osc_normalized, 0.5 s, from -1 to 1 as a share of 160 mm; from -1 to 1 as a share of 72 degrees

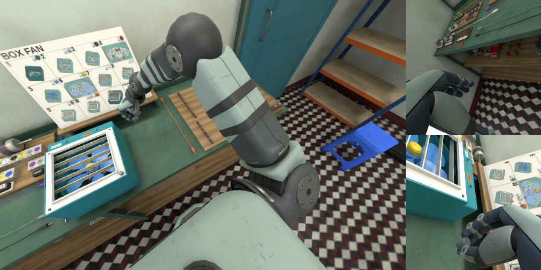R 595 -30 175, 0 0 -100, 69 72 0, 9, tips 12 29 104, 20 49 105, 6 50 105, -8 36 48. L 141 590 168, 0 0 -100, -63 -78 0, 81, tips 13 10 103, 18 -89 104, 3 -89 105, -11 -90 102. Base. Head -37 57. Camera 109 -39 639, 43 -32 -84, -60 -80 0

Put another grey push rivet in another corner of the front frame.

[0.246, 0.632, 0.058, -0.003, -0.001, 0.103, 1.00, 0.000, -0.010, 0.004, 0.000, 0.000, 0.000, 0.000, 0.000, 0.000, 0.000, 0.000, 0.007, 0.000, 0.000, 0.000, 0.000, 0.000, 0.000, -1.00, 0.000, 0.000, 0.000, 0.000, 0.000, 0.000, 0.000, 0.000, 0.000, 0.000, 0.000, 0.000, 0.000, 0.000, 0.000, 0.000, 0.000]
